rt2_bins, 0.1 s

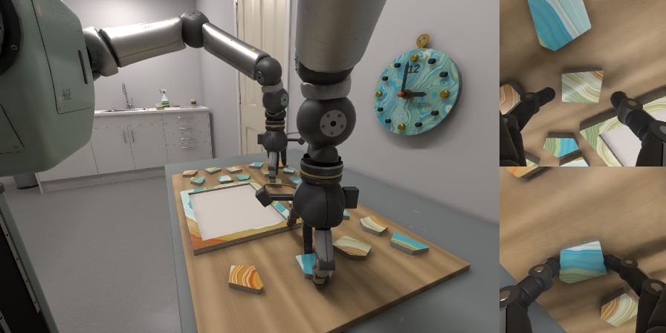R 476 -247 34, 0 0 -100, 38 93 0, 47, tips 0 -34 145, 23 100 131, 0 31 147, -23 100 131. L 586 108 50, 0 1 -100, -57 -82 0, 62, tips 0 41 145, 23 -101 131, 0 -38 147, -23 -101 131. Base. Camera 268 -501 305, 34 89 -31, 93 -36 -2

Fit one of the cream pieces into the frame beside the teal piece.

0 127 129 132 130 128 128 191 128 128 128 128 127 129 128 128 128 128 127 129 128 128 128 128 128 128 130 128 128 128 128 128 128 128 128 128 128 128 128 128 128 128
